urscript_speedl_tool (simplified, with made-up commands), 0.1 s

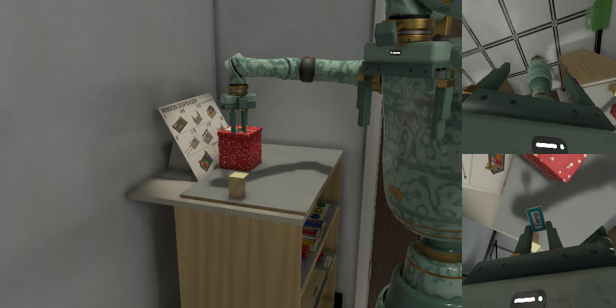R 19 305 1357, -1 100 0, 94 1 35, 28. L 251 134 604, -1 100 0, -60 0 80, 110. Base. Camera 502, -1 28 96, 100 3 0

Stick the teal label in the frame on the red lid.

right: speedl(in_tool([0.153, 0.014, -0.035, 0.01, 0.03, 0.70]), a=5)
right: rq_move(200)
left: speedl(in_tool([0.000, 0.000, 0.000, 0.00, 0.00, 0.00]), a=5)
left: rq_move(0)
set_base([0.000, 0.000, 0.00])
